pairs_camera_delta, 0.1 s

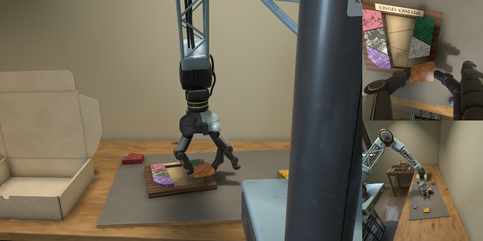R 64 134 1010, 9 94 33, 97 -16 19, 54, tips 0 -40 176, 30 103 173, 0 37 178, -30 95 176. Base. Camera 544, -5 -94 -33

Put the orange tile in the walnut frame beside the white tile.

position x=-17 y=+3 z=+7 rotation rx=+0.7 ry=+6.5 rz=+2.6 grip=-15 thumb thumb_x=+0 thumb_y=+13 thumb_z=-3 index index_x=+0 index_y=+6 index_z=-4 middle middle_x=+0 middle_y=-20 middle_z=-5 ring ring_x=+0 ring_y=+0 ring_z=+0 | base forward=+0 left=+0 turn_left=+0.0
